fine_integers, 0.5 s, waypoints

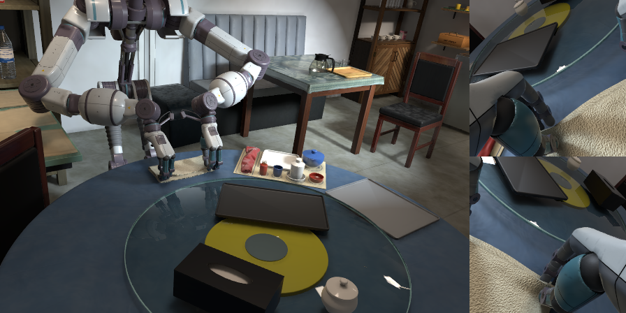R 735 -96 27, -5 0 -100, 100 6 -5, 6, tips 21 46 153, 30 71 154, 6 72 154. L 725 104 30, -5 -1 -100, -100 -6 5, 15, tips 21 -40 153, 30 -76 154, 6 -76 154. Base. Camera 2048 -608 794, -76 48 -43, 49 86 9
73495,-9553,2746,-21230,-22632,580,583,2125,4567,15330,2993,7141,15371,566,7238,15441,72518,10441,3004,22538,-21327,-503,1526,2148,-4023,15310,2988,-7613,15418,597,-7565,15424,0,0,0

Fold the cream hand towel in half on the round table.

74082,-9533,2874,-21699,-23071,-445,1595,2114,3884,15329,2995,7618,15449,563,7699,15442,73058,10444,3080,23028,-21784,486,2494,2132,-3490,15316,2996,-8116,15413,594,-8043,15434,6,16,1
